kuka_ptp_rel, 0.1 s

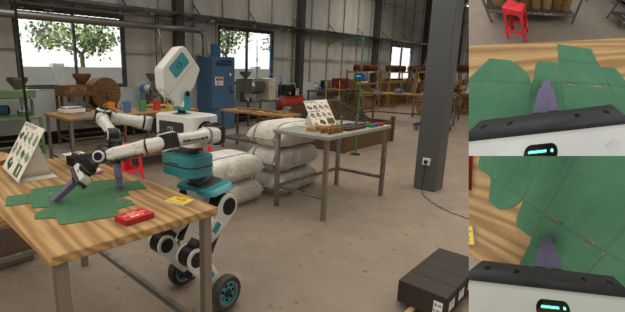R joints 105 30 -107 106 -82 55 -107, 457 -7 18, 13 37 -92, 5 -93 -37, 0. L joints 92 7 -108 50 -92 32 -138, 756 -16 20, 63 -37 -68, -25 -93 27, 0. Torso joints 227. Base. Camera 1410 1633 556, -72 -67 -21, -68 73 0

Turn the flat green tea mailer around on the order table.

R: PTP_REL {A1 0.71, A2 0.86, A3 0.65, A4 0.25, A5 0.99, A6 0.94, A7 -0.73}
R: GRIP(0.2)
L: PTP_REL {A1 1.25, A2 0.94, A3 -0.06, A4 1.92, A5 -0.12, A6 0.92, A7 1.07}
